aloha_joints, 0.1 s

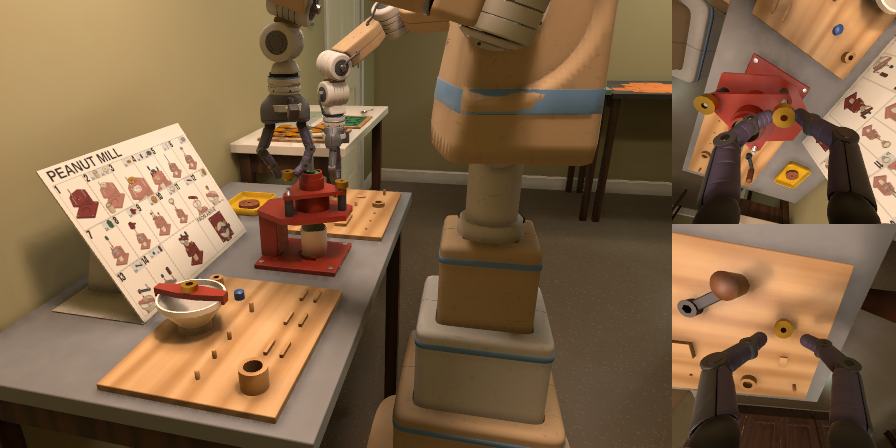R joints 94 40 -129 84 -54 5 -140, 409 -371 66, 0 0 -100, 9 -100 0, 38, tips 0 -28 146, 0 27 147. L joints 110 -2 -114 87 -67 19 31, 392 65 211, 2 1 -100, 84 54 2, 20, tips 0 19 146, 0 -18 146. Torso joints 522. Base. Camera 64 969 478, 23 -90 -37, -97 -24 -2
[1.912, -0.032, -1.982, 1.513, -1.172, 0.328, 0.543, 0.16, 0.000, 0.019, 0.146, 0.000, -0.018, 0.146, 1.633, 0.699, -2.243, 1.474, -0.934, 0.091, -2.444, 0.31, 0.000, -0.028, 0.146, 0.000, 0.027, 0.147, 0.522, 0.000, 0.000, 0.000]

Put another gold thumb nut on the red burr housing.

[1.904, -0.032, -1.985, 1.513, -1.167, 0.318, 0.542, 0.04, 0.000, 0.006, 0.141, 0.000, -0.001, 0.140, 1.633, 0.700, -2.244, 1.474, -0.933, 0.091, -2.444, 0.31, 0.000, -0.028, 0.146, 0.000, 0.027, 0.147, 0.522, 0.000, 0.000, 0.000]
